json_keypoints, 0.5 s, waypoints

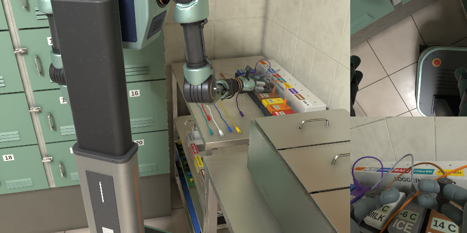R 559 -414 987, 83 -55 -11, -56 -82 -12, 22, tips 0 -20 130, 12 19 131, -12 19 131. L 216 264 607, 15 3 -99, 0 -100 -3, 126, tips 0 75 145, 12 -74 147, -12 -74 147. Base. Camera -962 -594 1641, 81 32 -49, 36 -93 -3
{"right": {"points": [459.1, -348.0, 999.6, 570.3, -396.7, 989.2, 546.8, -431.2, 984.3], "thumb": [0.0, -19.9, 129.8], "index": [11.5, 19.3, 130.8], "middle": [-11.5, 19.3, 130.8]}, "left": {"points": [198.0, 260.6, 725.4, 215.9, 191.4, 604.4, 216.2, 337.4, 609.1], "thumb": [0.0, 75.1, 145.5], "index": [11.5, -74.1, 146.5], "middle": [-11.5, -74.1, 146.5]}, "base": [0.0, 0.0, 0.000]}

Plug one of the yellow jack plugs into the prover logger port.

{"right": {"points": [389.7, -364.8, 1059.7, 509.4, -347.0, 1046.4, 506.6, -386.7, 1033.6], "thumb": [0.0, -19.8, 129.8], "index": [11.5, 19.0, 130.8], "middle": [-11.5, 18.7, 130.8]}, "left": {"points": [197.7, 259.6, 726.0, 215.6, 190.6, 604.9, 215.9, 336.6, 609.8]}, "base": [0.2, 0.0, 0.000]}
